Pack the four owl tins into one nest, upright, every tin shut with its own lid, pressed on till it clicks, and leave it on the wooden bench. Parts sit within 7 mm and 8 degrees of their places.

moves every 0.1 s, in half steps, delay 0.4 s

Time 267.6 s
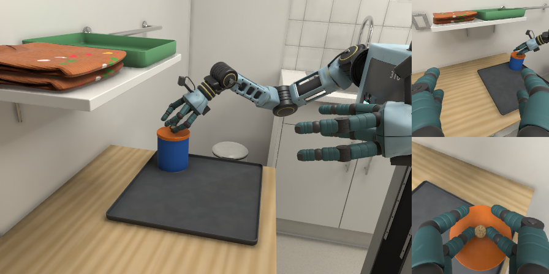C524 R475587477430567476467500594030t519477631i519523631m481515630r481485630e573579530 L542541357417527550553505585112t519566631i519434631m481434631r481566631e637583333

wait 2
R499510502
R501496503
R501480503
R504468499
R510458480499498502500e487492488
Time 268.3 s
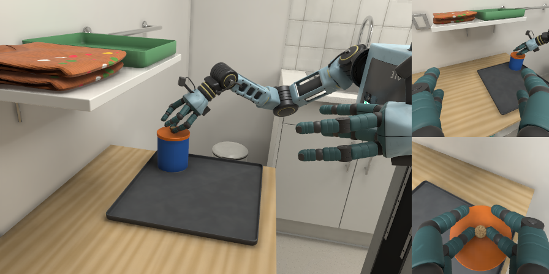C524 R475587477430567476467500594030t519477631i519523631m481515629r481485629e573579530 L542541357417527550553505585112t519566631i519434631m481434631r481566631e637583333

R520456458499494502500e483494480
R529462429499488502500e481498469
R533470410500482500500e478498464
R537476396500478500500e478500457
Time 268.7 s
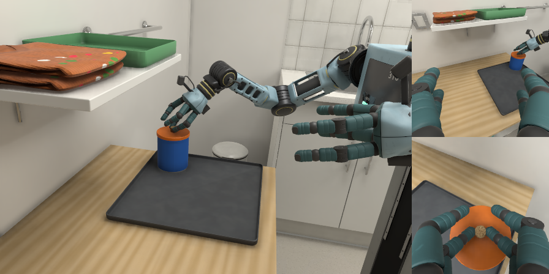C524 R475585477431568476467500594030t519477631i519523631m481515630r481485630e572578530 L541541358418527550553505585112t519566631i519434631m481434631r481566631e637583333

R539482391500476500500
R540486387500472500500
R540488387500472500500
R540492387500470500500
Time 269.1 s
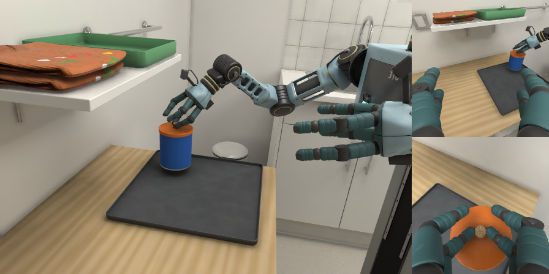C524 R479580466432567472461500592030t519477631i519523631m481515630r481485630e569578525 L541541358418527550553505585112t519566631i519434631m481434631r481566631e637583333

R540492387498468499500e483498446
R542494387498468499500e484498445
R542494387498466499500e485498443
R542496387500466500500
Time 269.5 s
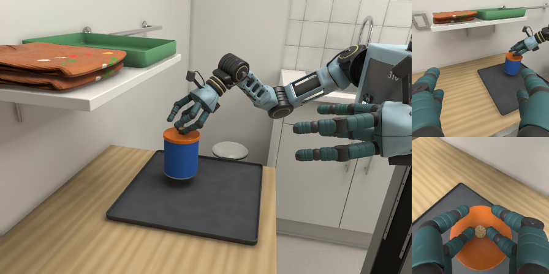C524 R485578449436568463449499586030t519477631i519523631m481515630r481485630e565577518 L541541358417527550553505585112t519566631i519434631m481434631r481566631e637583333

R542498387500466500500
R540500387500466500500
R540500387497466501500
R542500387497468501500e491488434
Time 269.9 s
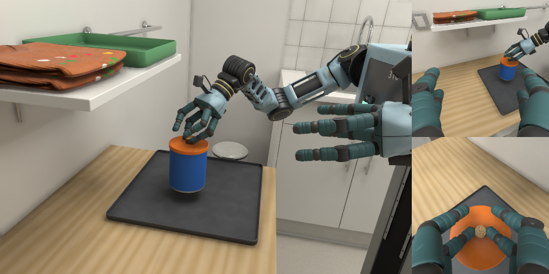C524 R491577431444568452435500576030t519477631i519523631m481515630r481485630e563577509 L541541358417527550553505585112t519566631i519434631m481434631r481566631e637583333

R542502387497468501500e493486429
R542504387500468500500e496484425
R542504387500470500500
R542506387500472500500
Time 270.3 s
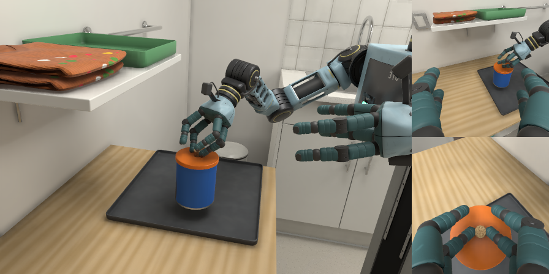C524 R497577413453568443423500563030t519477631i519523631m481515630r481485630e561575500 L541541358417527550553505585112t519566631i519434631m481434631r481566631e637583333

R541508389500472500500
R539510391497474501500
R540516395497476501500e501464431
R533520408497482501500e502464440
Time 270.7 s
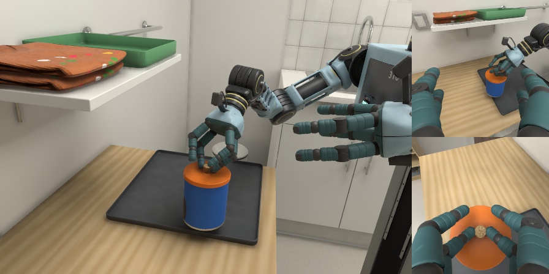C524 R504578395463568436413500550030t519477631i519523631m481515630r481485630e560572488 L541541358417527550553505585112t519566631i519434631m481434631r481566631e637583333

R531524424500486500500e503466451
R520530450e501476469
R513532473e501488484
R505532491
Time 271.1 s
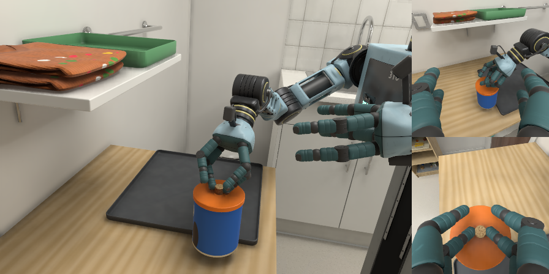C524 R510581377473568432407500537030t519477631i519523631m481515630r481485630e561567478 L541541358417527550553505585112t519566631i519434631m481434631r481566631e637583333

R503526499
hold
hold
hold
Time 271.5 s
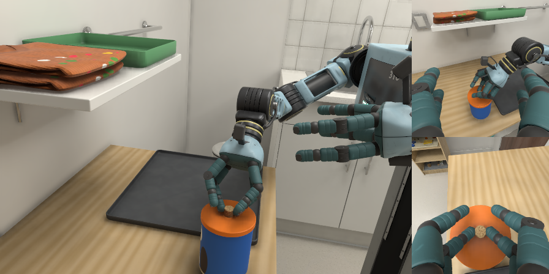C524 R513585369476568431406500533030t519477631i519523631m481515630r481485630e561564474 L542541357417527550553505585112t519566631i519434631m481434631r481566631e637583333

hold
R501502503m500494498r500506498
Rm500499500r500499500
Rt500498500i500502500m500502500r500498500
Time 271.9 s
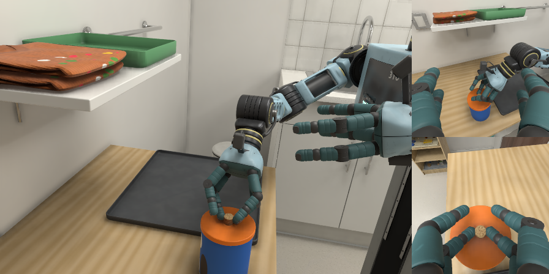C524 R513588369476568430406500533030t519477631i519523631m481515630r481485630e561565474 L542541358418527550553505585112t519566631i519434631m481434631r481566631e637583333

Rt500499500m500502500r500498500
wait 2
R503492505r500499500
R504478508m500502500
R508456519
R515436538m500505500r500496500
R523424560i500499500m500505501r500495501
R528422578r500495501
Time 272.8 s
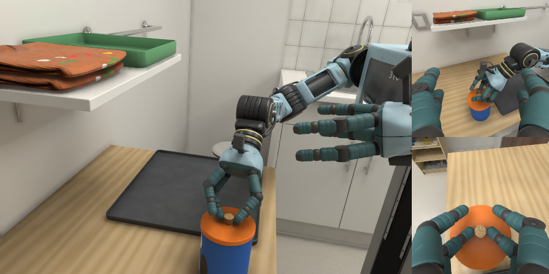C524 R513588369476568431406500533033t519476631i519525631m481517630r481483630e561565474 L541541358418527550553505585112t519566631i519434631m481434631r481566631e637583333

R532430586m500503501r500496501
R532444584500498500500e490510566
R528456572
R522470555m500501500
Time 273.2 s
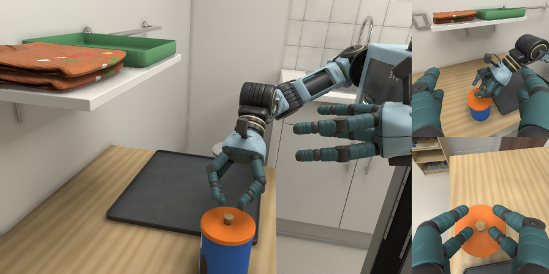C524 R515580373476568431406500533033t519476631i519525631m481521630r481480630e559564479 L542541357418527550553505585112t519566631i519434631m481434631r481566631e637583333

R515480538
R510488522
hold
hold
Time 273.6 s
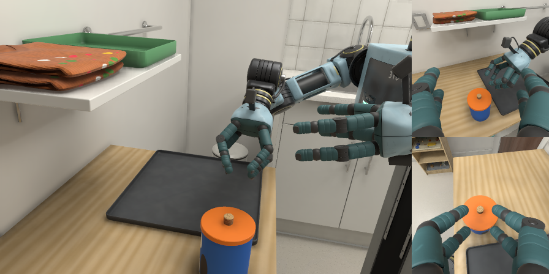C524 R519570386476567430405500533032t519476631i519524631m481523631r481477631e557565491 L542541358418527550553505585112t519566631i519434631m481434631r481566631e637583333

hold
hold
hold
hold
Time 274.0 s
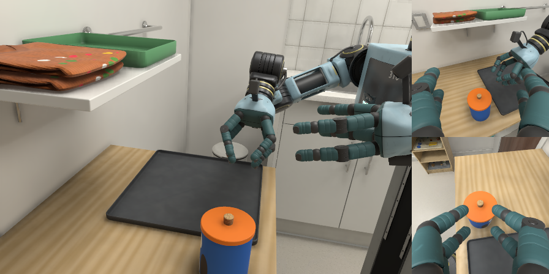C524 R521569390476568430405500532032t519476631i519524631m481524631r481477631e556566493 L541541358418527550553505585112t519566631i519434631m481434631r481566631e637583333

hold
hold
hold
hold
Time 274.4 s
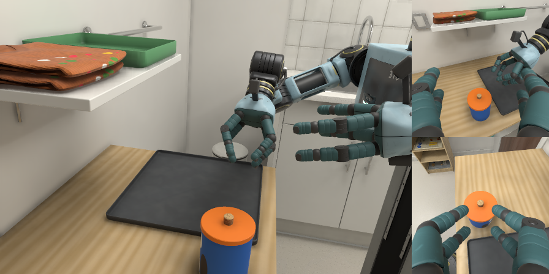C524 R521568390476568430405500532032t519476631i519524631m481524631r481477631e556566493 L541541358418527550553505585112t519566631i519434631m481434631r481566631e637583333

hold
hold
hold
hold
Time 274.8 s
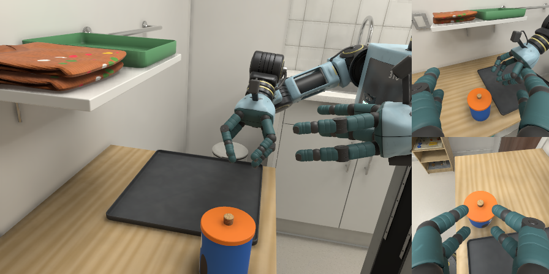C524 R521568390476568430405500532032t519476631i519524631m481524631r481477631e556566493 L541541358418527550553505585112t519566631i519434631m481434631r481566631e637583333

done
